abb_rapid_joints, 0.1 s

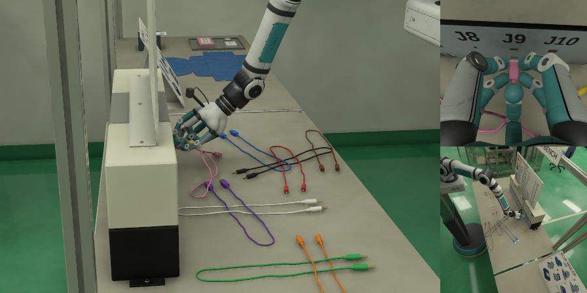R joints 36 85 72 121 33 -10, 693 -313 66, 74 3 -67, -51 -61 -60, 24, tips 0 -25 147, 23 -8 147, 10 9 145, 13 -17 93, -12 -6 144. Torso joints 970. Base. Camera 814 1445 716, -12 -93 -35, -99 13 0
MoveAbsJ [35.8,84.6,72.5,120.9,32.7,-9.5], vmax, fine, tool0;
g_MoveTo 23.9;
Set_thumb [0.0,-24.9,147.1];
Set_index [22.9,-7.6,146.7];
Set_middle [10.1,9.1,144.6];
Set_ring [12.7,-17.1,93.5];
Set_little [-11.8,-6.4,143.6];
Set_torso [970.3];
Set_base [0.0,0.0,0.0];

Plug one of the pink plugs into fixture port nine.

MoveAbsJ [35.2,84.2,72.7,122.7,31.4,-11.0], vmax, fine, tool0;
g_MoveTo 9.0;
Set_index [22.8,-7.7,146.7];
Set_middle [-0.8,0.6,137.2];
Set_ring [12.5,-17.3,93.7];
Set_little [-0.6,-0.3,135.7];
Set_base [0.0,0.1,0.0];
